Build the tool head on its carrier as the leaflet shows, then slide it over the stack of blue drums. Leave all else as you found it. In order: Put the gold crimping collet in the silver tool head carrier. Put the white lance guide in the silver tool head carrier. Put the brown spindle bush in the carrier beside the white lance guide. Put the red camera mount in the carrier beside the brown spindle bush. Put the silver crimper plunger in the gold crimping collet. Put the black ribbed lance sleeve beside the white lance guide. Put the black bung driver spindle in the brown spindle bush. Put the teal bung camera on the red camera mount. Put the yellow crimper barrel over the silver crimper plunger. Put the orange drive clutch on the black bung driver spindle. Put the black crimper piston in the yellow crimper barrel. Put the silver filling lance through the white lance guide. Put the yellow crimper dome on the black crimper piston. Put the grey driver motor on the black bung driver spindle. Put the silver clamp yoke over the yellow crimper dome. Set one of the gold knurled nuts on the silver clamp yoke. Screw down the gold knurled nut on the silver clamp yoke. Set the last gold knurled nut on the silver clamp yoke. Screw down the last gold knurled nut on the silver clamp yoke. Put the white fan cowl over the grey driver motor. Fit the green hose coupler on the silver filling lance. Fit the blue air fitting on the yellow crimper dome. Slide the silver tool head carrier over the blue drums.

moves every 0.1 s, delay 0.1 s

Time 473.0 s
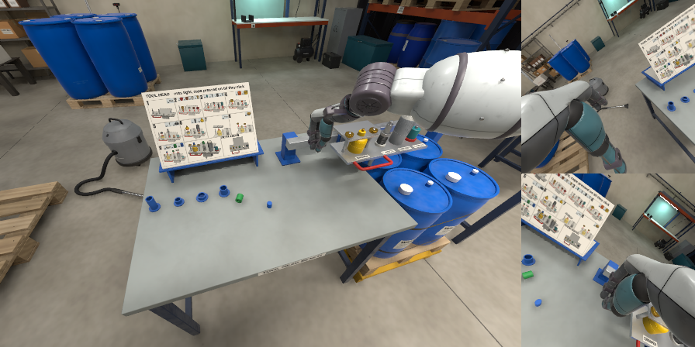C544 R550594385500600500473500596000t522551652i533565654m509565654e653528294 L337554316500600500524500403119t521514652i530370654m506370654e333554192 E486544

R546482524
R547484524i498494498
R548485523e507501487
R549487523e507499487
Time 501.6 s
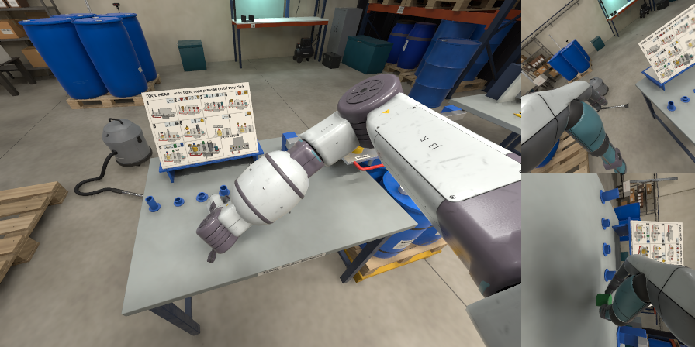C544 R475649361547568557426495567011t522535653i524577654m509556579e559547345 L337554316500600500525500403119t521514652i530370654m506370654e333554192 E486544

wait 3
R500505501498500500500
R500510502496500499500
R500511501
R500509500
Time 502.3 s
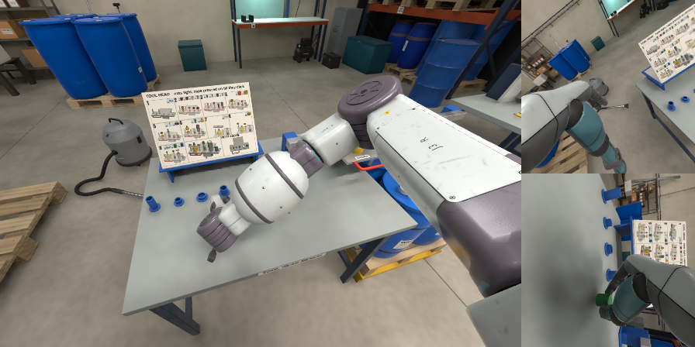C544 R475652361548569554426498567011t522535653i524577654m509556579e559549345 L337554316500600500525500403119t521514652i530370654m506370654e333554192 E486544

R500505500499500500500
R500502500
hold
hold
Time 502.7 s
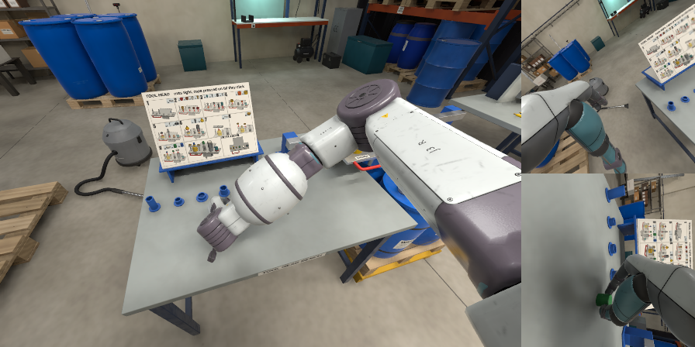C544 R475654361548569554426499567011t522535653i524577654m509556579e559550345 L337553316500600500525500403119t521514652i530370654m506370654e333554192 E486544

Rt502512497i501489497
R500501500t500504499i500496499
R500500500t500499500i500501500
hold
Rt500499500i500501500
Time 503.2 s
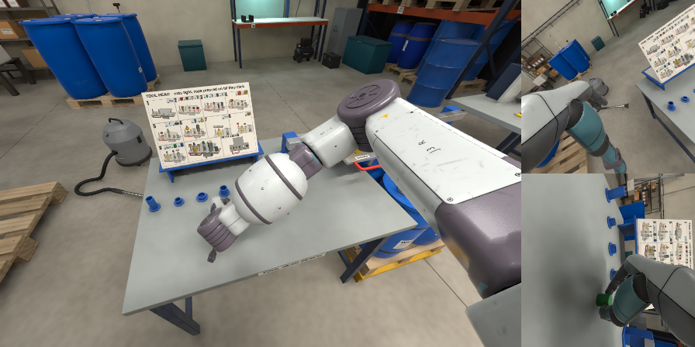C544 R475654361548570554426499567014t522533653i523579655m509556579e559550345 L337554316500600500525500403119t521514652i530370654m506370654e333554192 E486544

hold
Rt500497500i500503500
Rt500493500i499509500m500498503
Rt500490500i499512500m500498508
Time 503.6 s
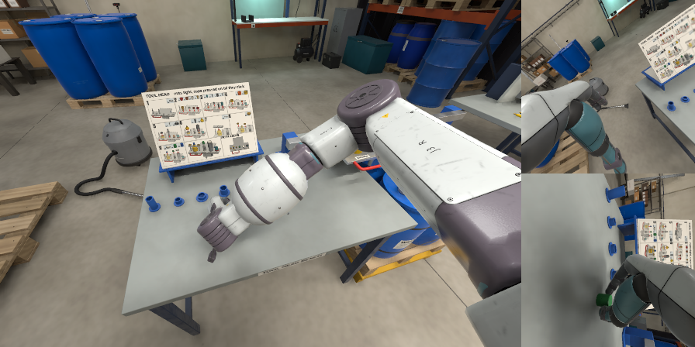C544 R475654361548570554426499567017t522531653i523581655m509556579e559550345 L337554316500600500525500403119t521514652i530370654m506370654e333554192 E486544

Rt500490500i498511500m500498509
Rt500495500i499507500m500500508
Rm500500506
hold
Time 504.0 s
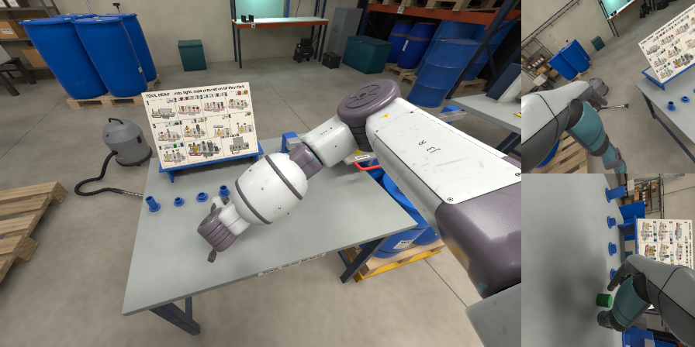C544 R475654361548570554426499567032t521521653i522594655m509554589e559550345 L337554316500600500525500403119t521514652i530370654m506370654e333554192 E486544

Rm500500502
hold
Rm500501501
hold
Rm500500501
hold
R500496500
R500490500e501491501
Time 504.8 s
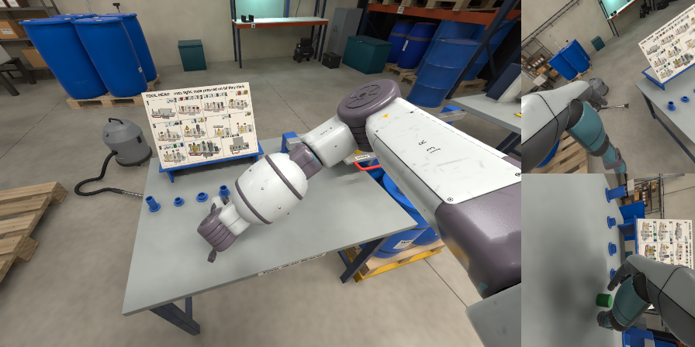C544 R475653361548570554426499567033t521521653i522594655m509554593e559549345 L337554316500600500525500403119t521514652i530370654m506370654e333554192 E486544

R500482500e503485501
R500476500e505483501
R500474500e506482501
R500478500500500500500e504486500
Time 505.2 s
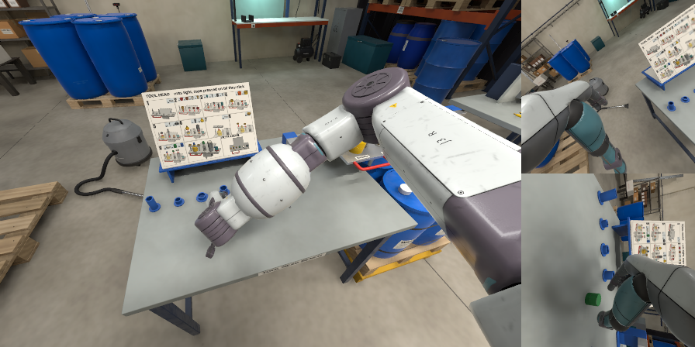C544 R475645361547570554426499567033t521521653i522594655m509554593e560544345 L337553316500600500525500403119t521514652i530370654m506370654e333554192 E486544

R500486501
hold
hold
hold
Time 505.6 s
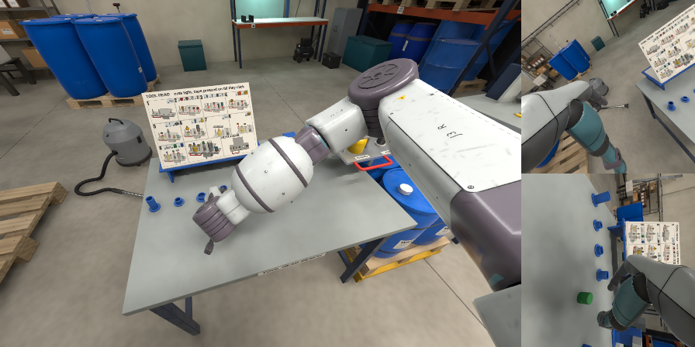C544 R475641361547570554426498567033t521521653i522594655m509554593e562541345 L337554316500600500525500403119t521514652i530370654m506370654e333554192 E486544

hold
Rt500496501i501505501m499500505
Rt500486502i504514502m499502524
Rt500479502i507526501m498528550
Rt500472498i508524499m500567552
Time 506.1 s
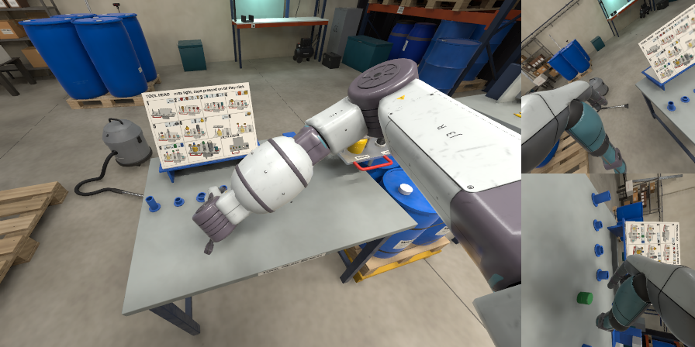C544 R475641361547570554426498567047t521512655i524605657m508554611e562541346 L337554316500600500525500403119t521514652i530370654m506370654e333554192 E486544

Rt500478497i508518497m502563533
Ri505510497m503544509
Rm501520500
hold
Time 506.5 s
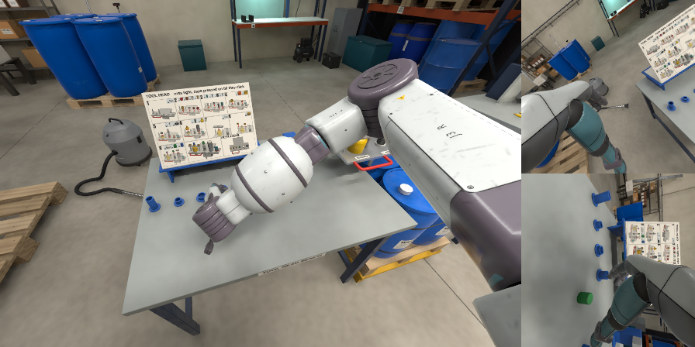C544 R475641361547570554426498567119t521487652i533629654m509624655e562541346 L337554316500600500525500403119t521514652i530370654m506370654e333554192 E486544

hold
hold
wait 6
R500499501499502502500t500508502i500493502m500497500
R500498501497504505500t500511502i500489502m500494500
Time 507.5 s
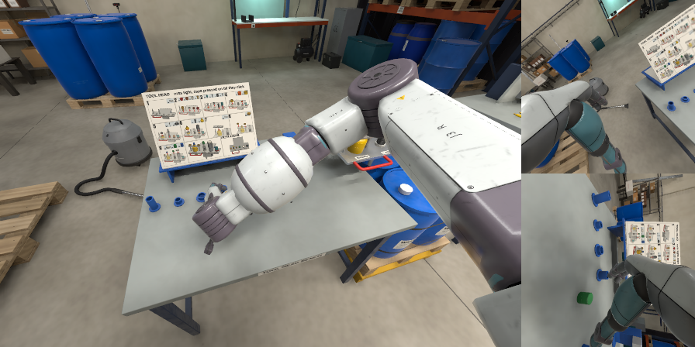C544 R475641361547570554426498567119t521486652i533630653m509630655e562541346 L337554316500600500525500403119t521514652i530370654m506370654e333554192 E486544

R501496501495506508500t500513501i500488501m500491500
R501496501493507510500t500511500i500489500m500490500
R502497503492509512500t500510499i500491499m500489500e521503498
R502498503492510513500t500510500i500491500m500489500
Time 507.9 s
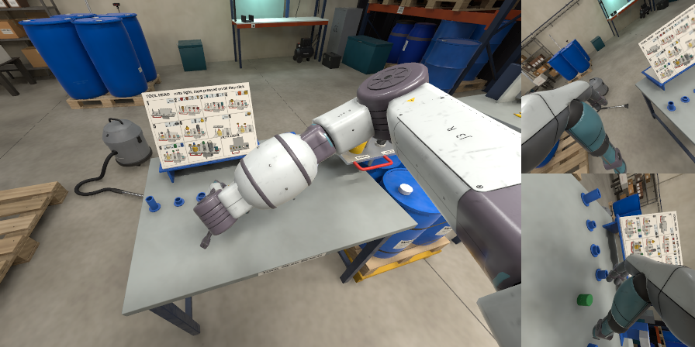C544 R475640361544578545432496573097t522501654i533616655m509621655e568543345 L337554316500600500524500403119t521514652i530370654m506370654e333554192 E486544

R502499503492510513500t500510500i500490500m500489500
R503501503492509512500t500510500i500489500m500489500
R503502503492509512500t500510500i500489500m500489500
R503502503492510513500t500508500i500496500m500489500e522510494
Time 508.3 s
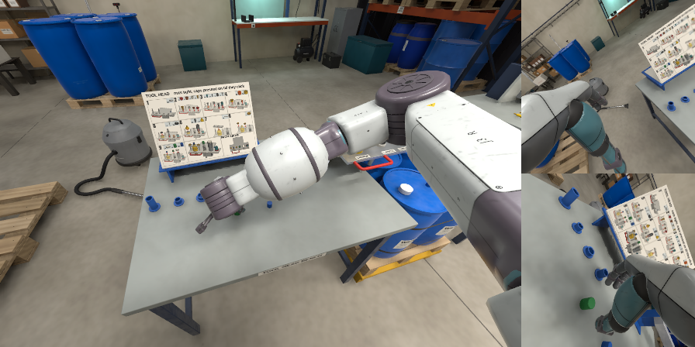C544 R476640362533590529444494583071t521513653i533603655m509607655e577545343 L337553316500600500524500403119t521514652i530370654m506370654e333554192 E486544

R503502503492510513500t500502500i500496500m500495500
R503503502492510513500t500502500m500495500
R502503502492510513500t500499500i500498500m500499500e520510494
R502503502492509513500t500507499i500496499m500496499
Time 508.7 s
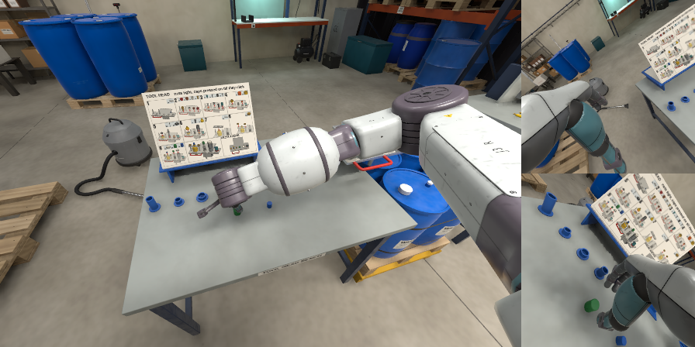C544 R476642362519597514458495591057t522519653i533596655m509597655e586550341 L337554317500600500524500403119t521514652i530370654m506370654e333554192 E486544

R502502502493508511500t500502500i500499500m500499500
R502502502494507509500t500504500i500497500m500497500
R501503501496505507500t500498500i500501500m501500500
R501503500498503504500
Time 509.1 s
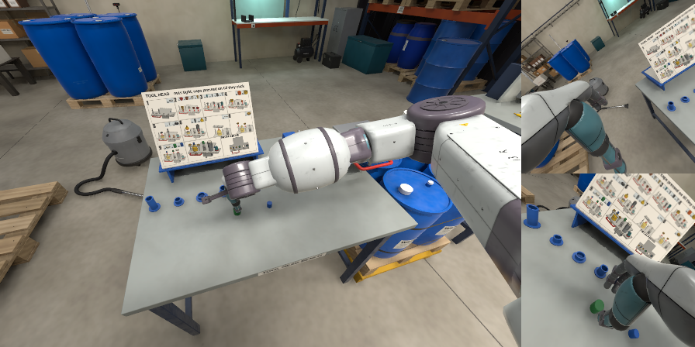C544 R476642362504600502470499596051t522523653i533594655m509594654e594554338 L337553316500600500524500403119t521514652i530370654m506370654e333554192 E486544

R500503499m500501500
hold
hold
hold
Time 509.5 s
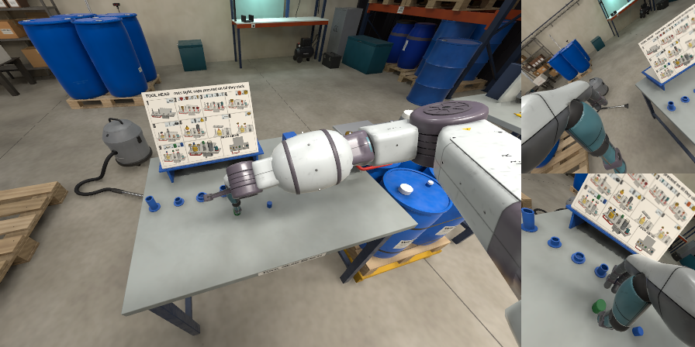C544 R476643362500600500473500596053t521521653i533594654m509594654e595555337 L337553316500600500525500403119t521514652i530370654m506370654e333554192 E486544

hold
R501511499t500503500i500497500m500497500e498503500
R501522499t500505500i500496500m500495500e497510499
R500525499i500496500e497513499
R500520499t500504500i500496500m500495500e498511499
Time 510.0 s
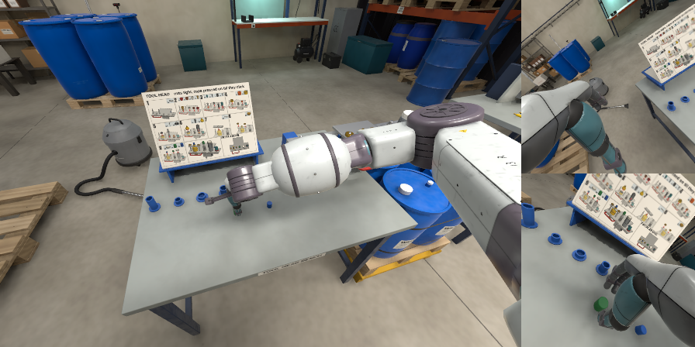C544 R477648362501600500473500596048t522523653i533592654m509592654e594558337 L337554316500600500525500403119t521514652i530370654m506370654e333554192 E486544

R500511500t500503500i500496500m500495500
R500503500t500503500i500496500m500495500
Rt500503500i500496500m500495500
Rt500503500i500496500m500495500
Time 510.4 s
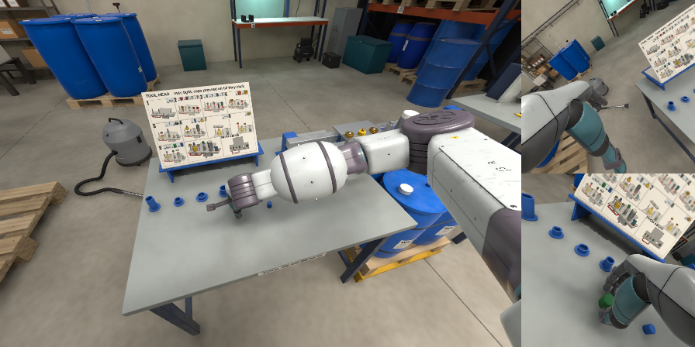C544 R476653362500600500473500596038t522528653i533587654m509585654e593560337 L337553316500600500525500403119t521514652i530370654m506370654e333554192 E486544

Rt500504500i500496500m500495500
Ri500496500m500495500
Rt500504500i500496500m500495500
Rt499504500i500496500m500495500
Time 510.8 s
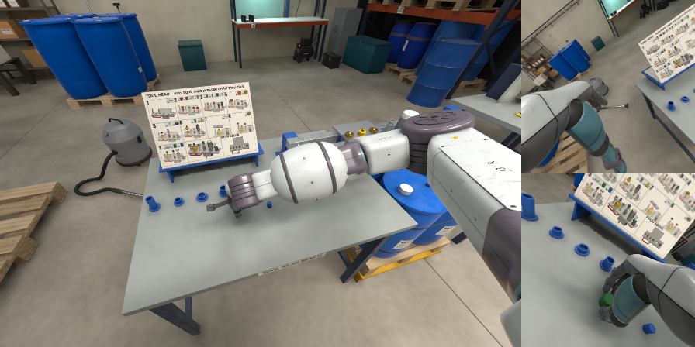C544 R476653362500600500473500596029t522532653i533582654m509579654e594560337 L337553316500600500525500403119t521514652i530370654m506370654e333554192 E486544

Rt499504500i500496500m500495500
Rt500499500i500496500m501500500
Rt500499500i500496500
Ri500496500m500501499
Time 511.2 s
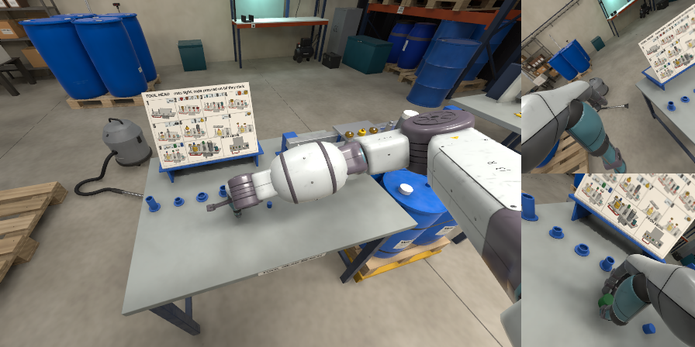C544 R476653362500600500473500596023t521533653i533577654m509576655e594560337 L337553316500600500525500403119t521514652i530370654m506370654e333554192 E486544

Rt500503500i500501500m499498500
Rt501510498i500498499m499495499
Rt501511498
Rt501511498i499495499m500495498
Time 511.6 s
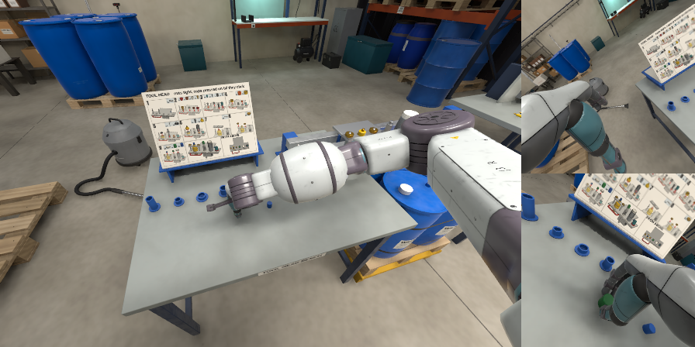C544 R476653362500600500473500596021t522534653i533576654m509575655e594560337 L337553316500600500525500403119t521514652i530370654m506370654e333554192 E486544

R500494501t500511497m500494497
R500486501t500511497i499494498m500493497
R500479500
R500478500e503487501
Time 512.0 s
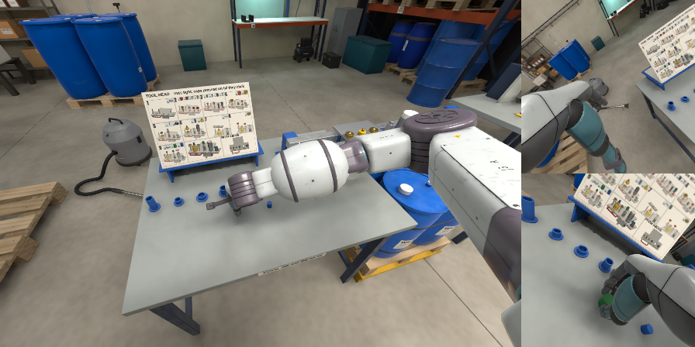C544 R477650362500600500473500596019t522535653i533575654m509575654e595558337 L337553316500600500525500403119t521514652i530370654m506370654e333554192 E486544

R500485499e502489501
hold
R500500500
hold
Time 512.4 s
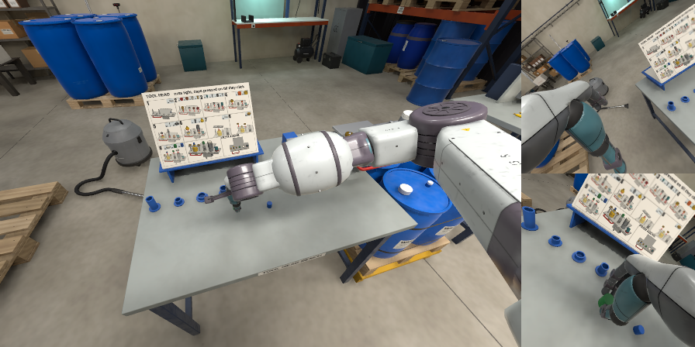C544 R477645362500600500473500596019t522535653i533575654m509575654e595556337 L337554316500600500525500403119t521514652i530370654m506370654e333554192 E486544

R500498501
R502490501
R505480502
R513469506e518481496
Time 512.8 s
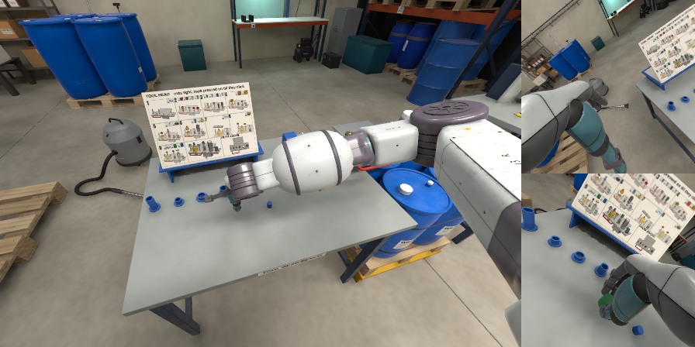C544 R477643362500600500473500596019t522535653i533575654m509575654e596555337 L337554316500600500525500403119t521514652i530370654m506370654e333554192 E486544

R523462510e527475492
R531459514t501513497e533472488
R536462516m499493497e536475484
R538465518t501515496i499493498m499492497e538477481
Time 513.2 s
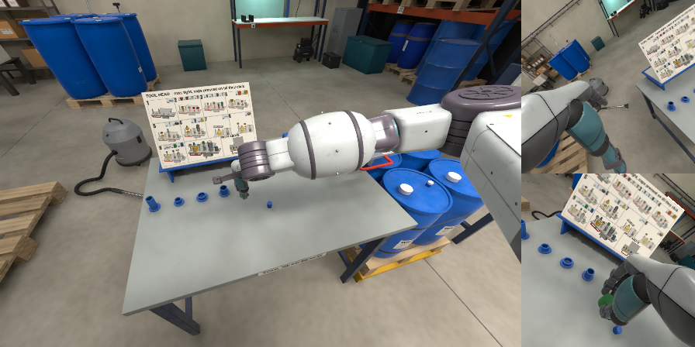C544 R486628366500600501473499596019t522535653i533575654m509575654e606545334 L337553316500600500524500403119t521514652i530370654m506370654e333554192 E486544

R540467519t501516496e539480478
R541469519m500491497e536484477
R542471519e537485475
R543472520t501516496e535488474
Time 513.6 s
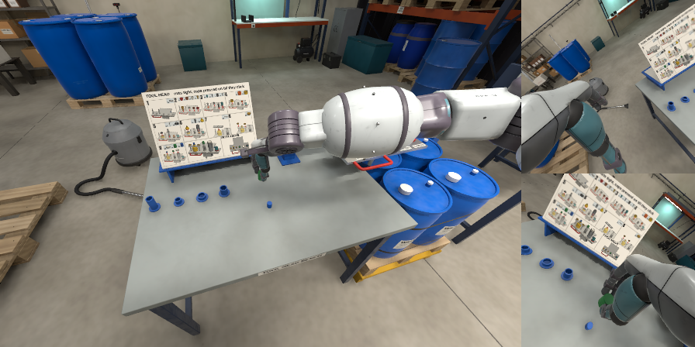C544 R505612375500600500473500596019t522536653i534575654m509574655e626535322 L337554316500600500524500403119t521514652i530370654m506370654e333554192 E486544

R544473520e531490474
R544473520e531490473
R545475519e527493474
R546478519e526497474
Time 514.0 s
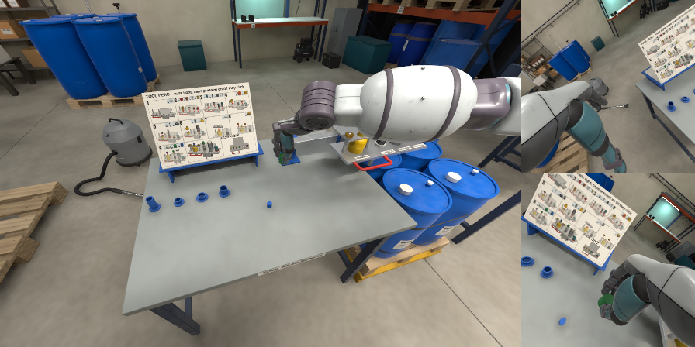C544 R522602382500600500473500596019t522536653i534575654m509575655e636532313 L337554317500600500525500403119t521514652i530370654m506370654e333554192 E486544

R546478520e523497475
R547480520e522497475
R548480520e520498476
R549483520e517500478
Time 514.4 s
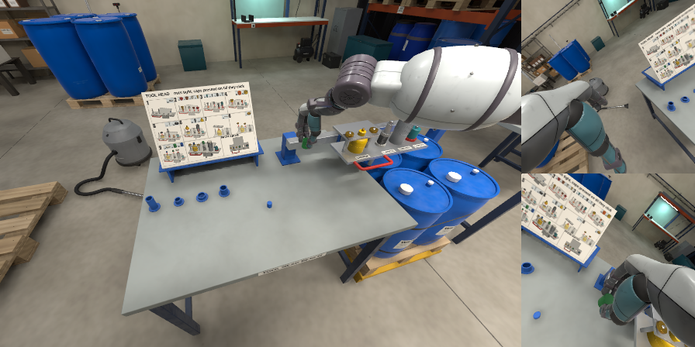C544 R542592390500600500473500596019t522536653i534575654m509575655e647531302 L337553316500600500524500403119t521514652i530370654m506370654e333554192 E486544

R549484520e516501479
R549487519e515501480
R550489519e513502482
R551490519e511502483
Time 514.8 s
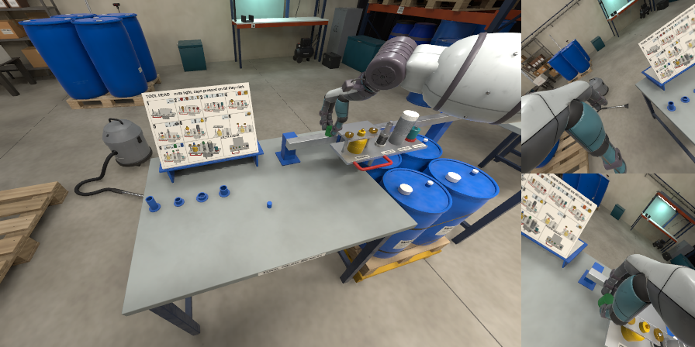C544 R563586399500600500473500596018t522536653i534574654m509575655e653531293 L337554316500600500525500403119t521514652i530370654m506370654e333554192 E486544

R551491519e510502485
R551493518501500500500e508502487
R552495518e507502489
R552496518
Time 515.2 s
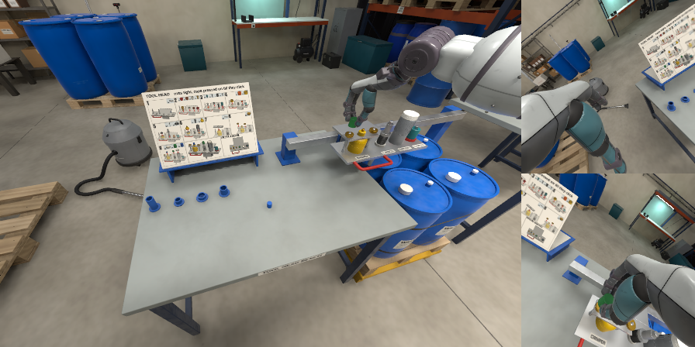C544 R585582406500600500473500596018t522536653i534574654m509575655e658532287 L337554316500600500524500403119t521514652i530370654m506370654e333554192 E486544

R552496518
R552497518
R551497518
R548498516
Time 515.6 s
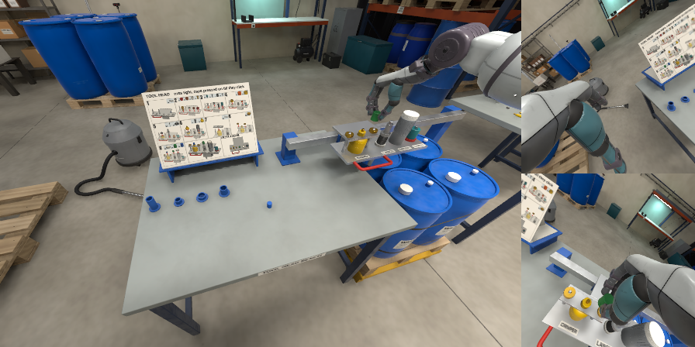C544 R608580414500600500473500596018t522536653i534574654m509575655e659533284 L337554316500600500525500403119t521514652i530370654m506370654e333554192 E486544

R542498514e499498503
R529501510e500497502
R516503506
R507503502m499490495
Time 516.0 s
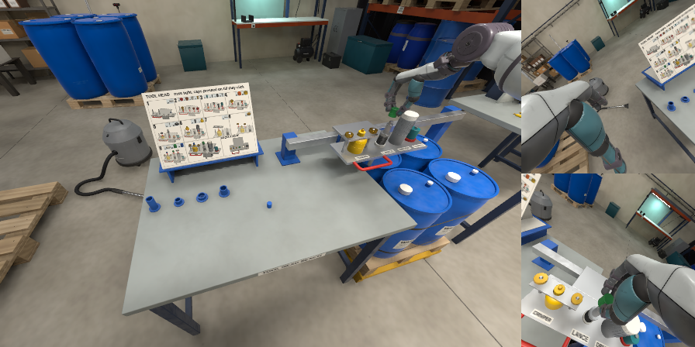C544 R625580420500600500473500596018t522536653i534574654m509575655e659533285 L337554316500600500525500403119t521514652i530370654m506370654e333554192 E486544

hold
R500500500
hold
hold
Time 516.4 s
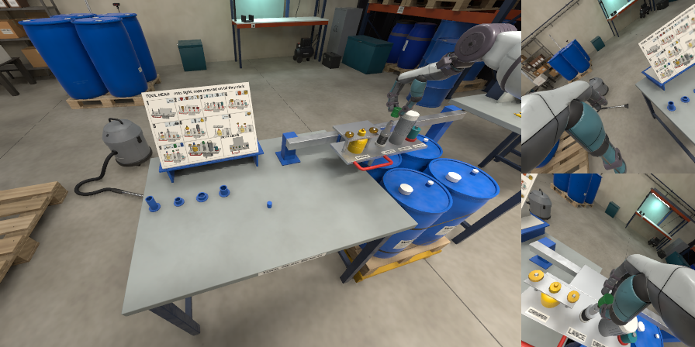C544 R627580420500600500473500596018t522536653i534574654m509574654e659533285 L337553316500600500525500403119t521514652i530370654m506370654e333554192 E486544

R500507500
R501513500499500499500
R501514500
R500510500
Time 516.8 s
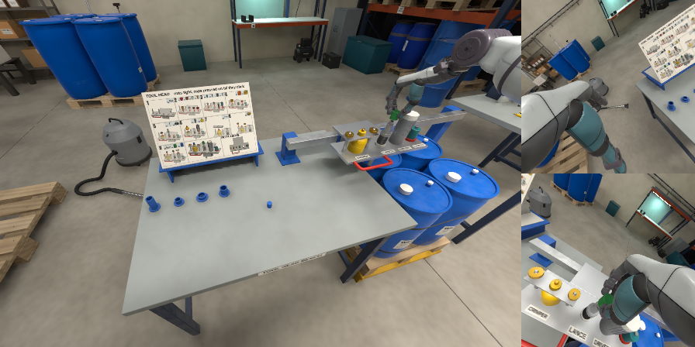C544 R627584420501600499473501596018t522536653i534574654m509574654e659534285 L337553316500600500525500403119t521514652i530370654m506370654e333554192 E486544

R500508500
R500507500
hold
hold
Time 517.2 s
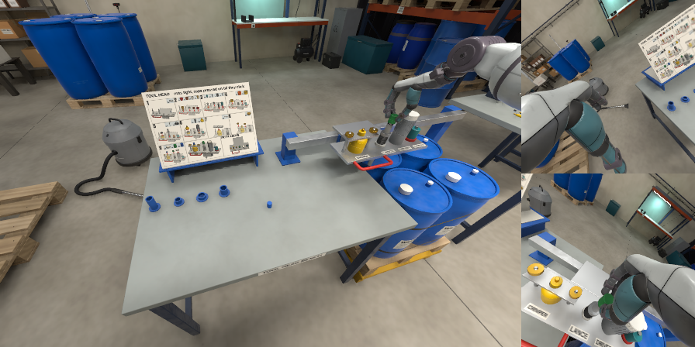C544 R627587420501600499473501596018t522536653i534574654m509574654e659534285 L337553316500600500525500403119t521514652i530370654m506370654e333554192 E486544

hold
R500505500
R500510500
R500508500
hold
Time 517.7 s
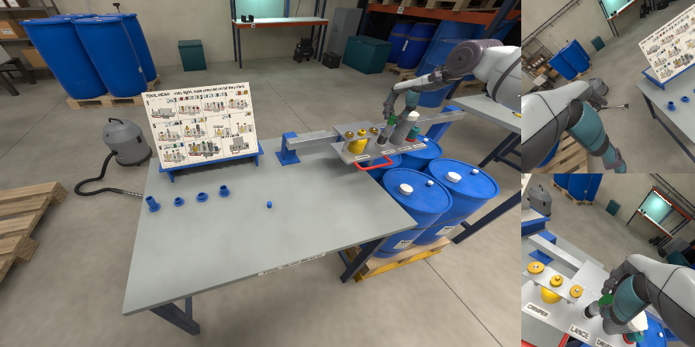C544 R627589421501600500473501596018t522536653i534574654m509574654e659535285 L337553316500600500525500403119t521514652i530370654m506370654e333554192 E486544

R501505500
hold
R501504500
R501501500
R501498500
R501497500
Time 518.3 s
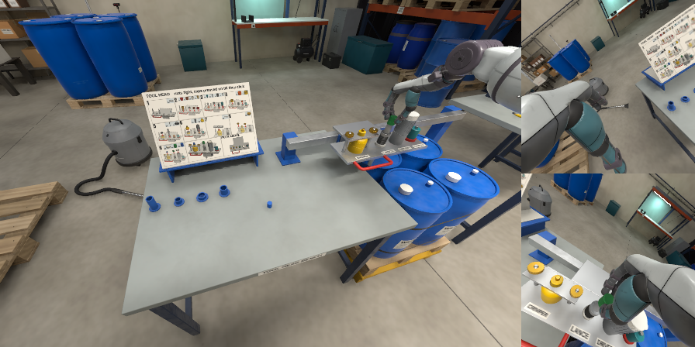C544 R628588420501600499473501596018t522535653i534574654m509574654e659535285 L337554316500600500525500403119t521514652i530370654m506370654e333554192 E486544

hold
hold
hold
R499498500
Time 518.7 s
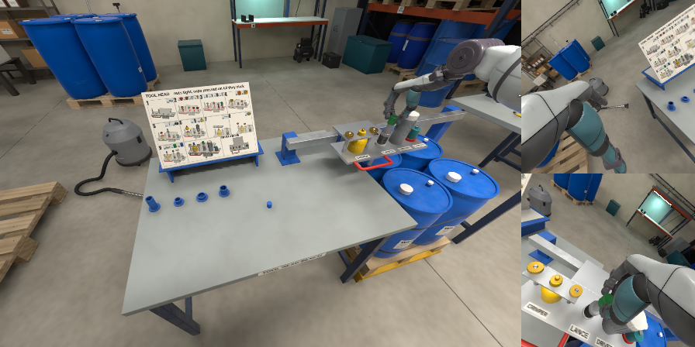C544 R628588420501600499473501596018t522535653i534574654m509574654e659535285 L337553316500600500525500403119t521514652i530370654m506370654e333554192 E486544

R499499500t500508498i499497499m500496498
R500501500t500499500i500499500m500499500
R500502500i500501500m500501500
hold
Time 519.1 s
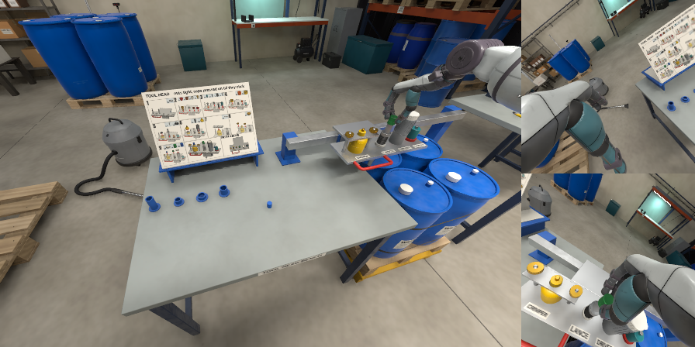C544 R627588420501600499473501596021t522533653i534575654m509575654e659535285 L337553316500600500525500403119t521514652i530370654m506370654e333554192 E486544

Rt500500499i500501500m500501500
Rt500499500i500502500m500501500
R500498500t500495500i500506500m500506500
R500492500t500492500i500511500m500513500
R500485500t499491500i500513500m500514500
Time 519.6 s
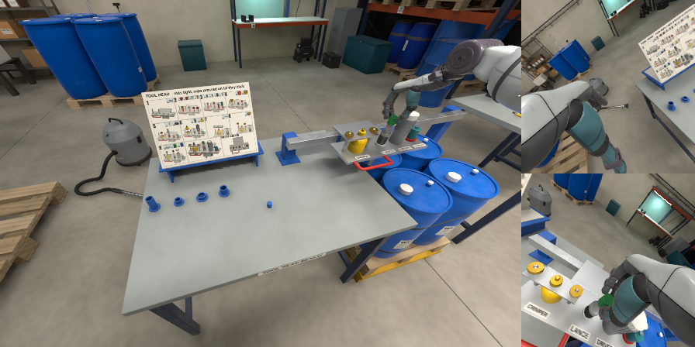C544 R627588420501600499473501596029t522530653i534579654m509579654e659535285 L337553316500600500525500403119t521514652i530370654m506370654e333554192 E486544

R500480499t499495500m500509500
R493481497t500499500
R481487495t500501500e501495499
R467494491e501495500
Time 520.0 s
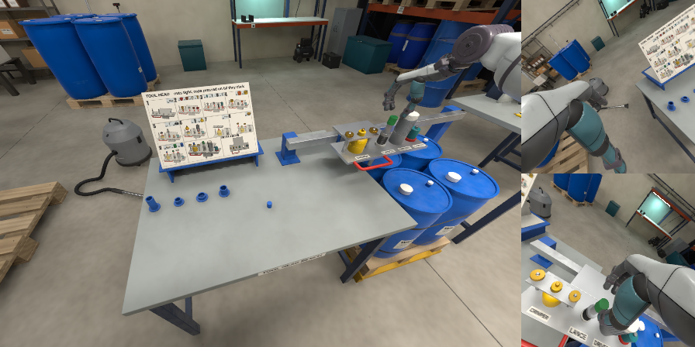C544 R625580420501600500473501596046t521524653i534591654m509591654e659534285 L337553316500600500525500403119t521514652i530370654m506370654e333554192 E486544

R455499488e500497500
R448503485e499499501
R446505485e498499504
R447509484e497500505
